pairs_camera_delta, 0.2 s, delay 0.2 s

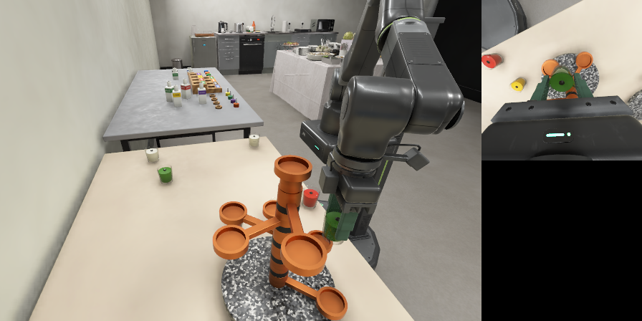R 180 114 453, 0 85 52, -4 52 -85, 48. Camera 502, 0 -86 -51

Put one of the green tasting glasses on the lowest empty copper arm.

position x=-7 y=+83 z=-32 rotation rx=-0.5 ry=+1.2 rz=+0.4 grip=-10
